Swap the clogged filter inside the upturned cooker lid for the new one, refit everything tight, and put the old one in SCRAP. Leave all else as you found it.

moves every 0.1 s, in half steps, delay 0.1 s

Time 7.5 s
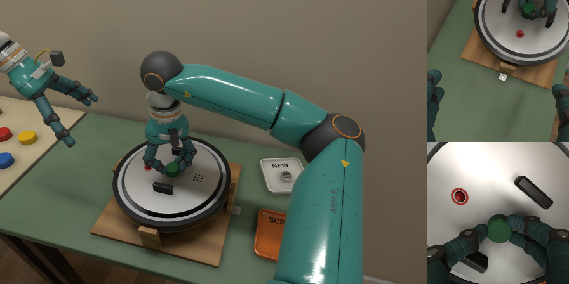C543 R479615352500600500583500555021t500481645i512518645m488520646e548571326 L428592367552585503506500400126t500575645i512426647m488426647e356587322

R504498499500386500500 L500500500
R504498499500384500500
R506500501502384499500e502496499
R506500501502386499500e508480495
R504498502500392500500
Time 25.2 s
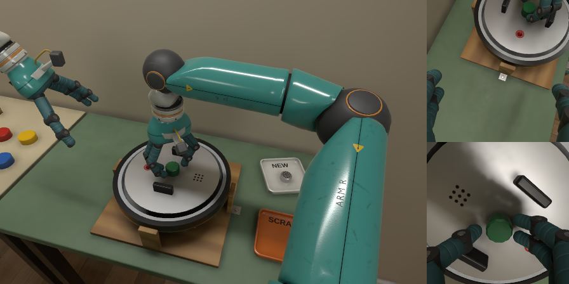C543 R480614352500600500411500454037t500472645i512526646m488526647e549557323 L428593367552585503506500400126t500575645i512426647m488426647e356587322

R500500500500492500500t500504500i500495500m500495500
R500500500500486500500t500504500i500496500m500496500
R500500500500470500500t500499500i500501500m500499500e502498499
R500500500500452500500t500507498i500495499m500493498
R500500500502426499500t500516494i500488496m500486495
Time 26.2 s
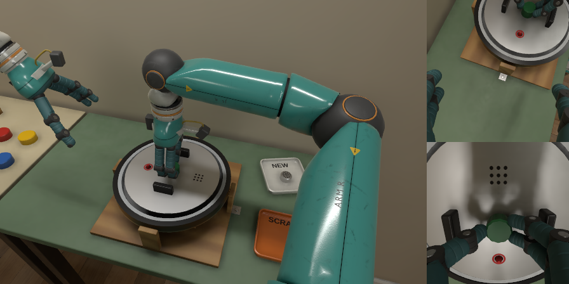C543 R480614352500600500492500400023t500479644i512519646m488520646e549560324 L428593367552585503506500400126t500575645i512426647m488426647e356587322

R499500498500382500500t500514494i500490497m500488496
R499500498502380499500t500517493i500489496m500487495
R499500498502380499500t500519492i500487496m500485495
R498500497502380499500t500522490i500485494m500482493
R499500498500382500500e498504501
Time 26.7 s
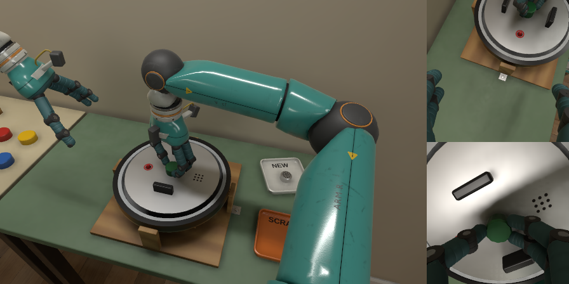C543 R479614352500600500585500447023t500479644i512519645m488519646e549564325 L428593367552585503506500400126t500575645i512426647m488426647e356587322

R501500497500382500500t500523490i500483494m500481493
R501500497500382500500
R501500497502382499500t500521491i500485495m500483494
R501500497503380501500t500523490i500483494m500481493
R501500497500380500500t500521492i500485495m500483494
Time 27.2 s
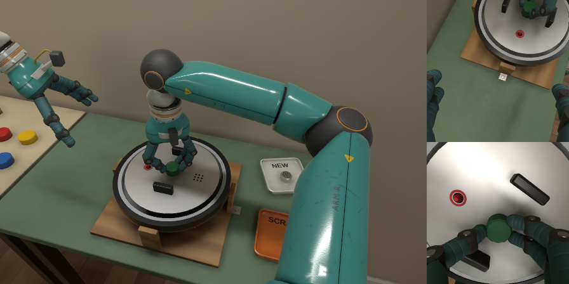C543 R479614352500600500586500551022t500479644i512518645m488519646e549567325 L428593367552585503507500400126t500575645i512426647m488426647e356587322

R501500497500382500500t500521491
R502500499500382500500t500521491i500484494m500481493e504508499
R502498499500382500500t500518492i500486495m500483494
R502498499502384499500t500518493
R502498499502388499500t500516494i500488496m500486495
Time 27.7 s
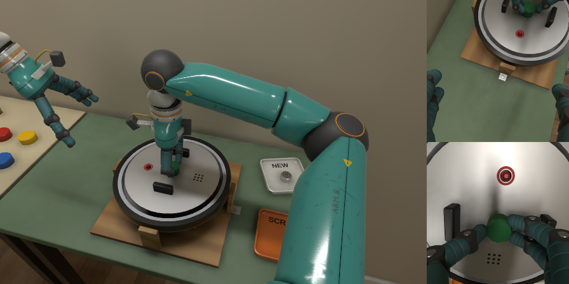C543 R479614352500600500495500600022t500480644i512519646m488519646e549570326 L428593367552585503506500400126t500575645i512426647m488426647e356587322

R503496501500400500500t500514495i500489497m500487496
R501494502500438500500t500513495i500490497
R500494500500476500500t500515494i500488496m500486495
Rt500514495i500490497m500487496
R500498500t500511496i500491497m500489496
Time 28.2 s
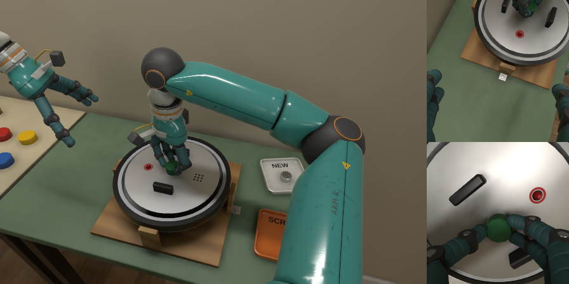C543 R480613352500600500432500573023t500480644i512519646m488520646e549571326 L428593367552585503506500400126t500575645i512426647m488426647e356587322

hold
hold
R507478500500502500500m500489497
R521458499500506500500t500512496e517474489
R553464494500514500500t500513496e546472475
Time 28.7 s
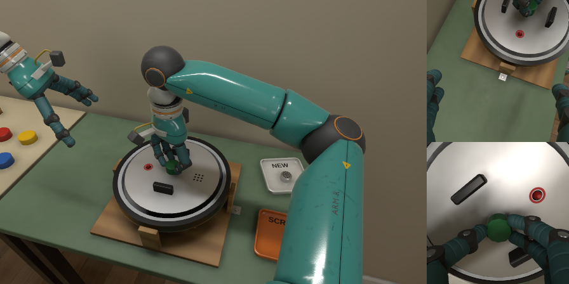C543 R480611352500600500432500573023t500479644i512519646m488520646e549570326 L428593367552585503507500400126t500575645i512426647m488426647e356587322

R584482490500520500500t500512496e571486463
R603494490500524500500
R605498489500524500500t500511496i500492497
R603500490499524498500m500490497
R603500490499524498500i500493498
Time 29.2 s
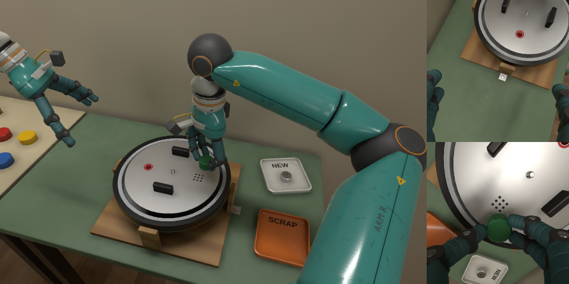C543 R502606350500600501446499584023t500479645i512519646m488520647e566567315 L428593367552585503506500400126t500575645i512426647m488426647e356587322

R603502490500524500500
R603506490500524500500 L504500499
R601516489499524498500 L522502493500504500500
R596530490499522498500e547494429 L546504487500508500500
R593546492500522500500 L572508479501514502500
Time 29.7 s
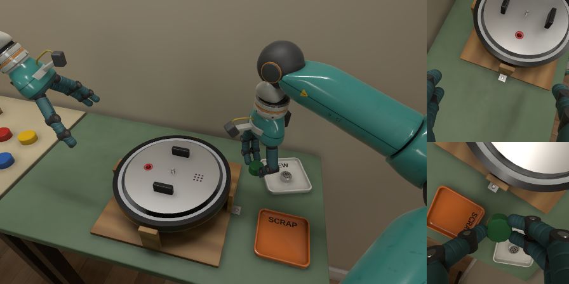C543 R529607347500600500466500594023t500479645i512519646m488520647e583567297 L430593367552585503505500400126t500575645i512426647m488426647e357587322

R588554493500520500500 L591510474501518502500
R586560492500520500500 L598510472500518500500
R586560492500520500500 L598510472500518500500
R586558492500520500500 L597510470500518500500
R581558493499520498500 L597512470499518498500
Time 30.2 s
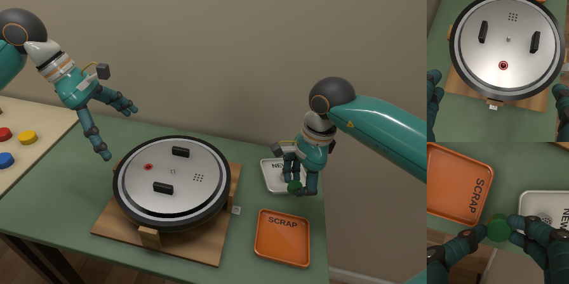C543 R553622345500600500485500599023t500479645i512519646m488520647e592566281 L453595360551586495490500400126t500575645i512426647m488426647e372588330

R559560495501514497500 L594520472499516498500
R534560497502508499500t500510497 L588528474501514497500
R515546497 L565532479501508497500
R504528499 L542532487
R498512501m500491497 L518520495500502500500
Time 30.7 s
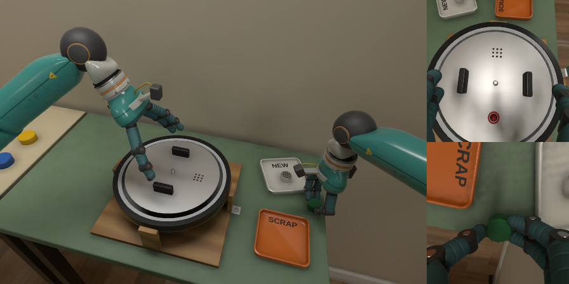C543 R567637344500600500496500600023t500479645i512519646m488520647e594567275 L477601353551585488477500403126t500575645i512426647m488426647e389591334

R497504499
L498500501500500500500
hold
Rt500507498i500495499m500493498 L498502501
R500500500500502500500t500502499i500498499m500498499 L496512505
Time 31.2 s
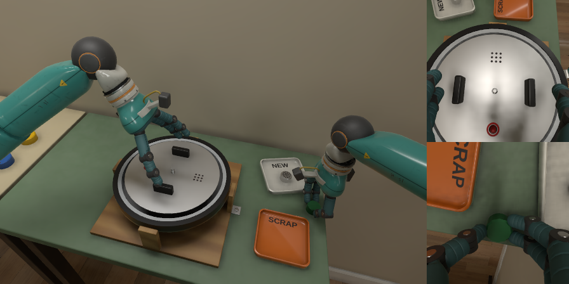C543 R567639344500600500496500600023t500479645i512519646m488520647e594568275 L479604352551585488476500403126t500575645i512426647m488426647e390592334

R501500502500504500500t500499500i500501500m500501500 L493526507
R501498502500504500500t500498500i500502500m500502500 L494538506
R500498500500504500500t500497500i500503500m500503500 L498542504
R500496500t500496500i500504500m500504500 L500536500
R500492500t500494500i500507500m500507500 L500526500
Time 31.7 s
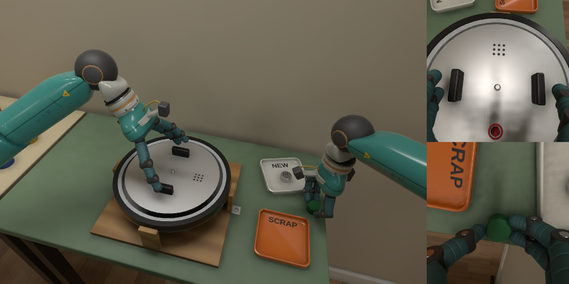C543 R567639344500600500499500600028t500476645i512521646m488522647e594568275 L478611354551585488476500403126t500575645i512426647m488426647e388596333

R500470500503498501500 L500514500
R499450498507494500500
R499446498519496500500i500502500
R499454496530500502500
R499458496537500502500
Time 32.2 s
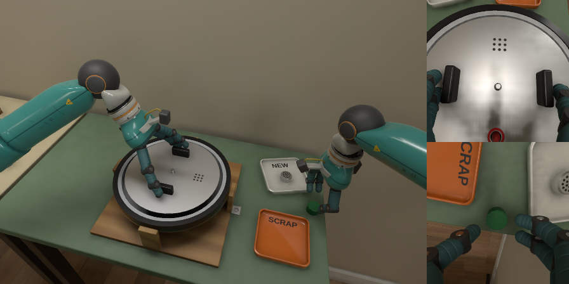C543 R567630344500600507497493600041t500470645i512528646m488529647e595564270 L478615354551585488476500403126t500575645i512426647m488426647e388598332

R498462494537500502500
R499464496537502502500
R499464496537502502500e491468427
R499470496530500502500
R499478498523500502500
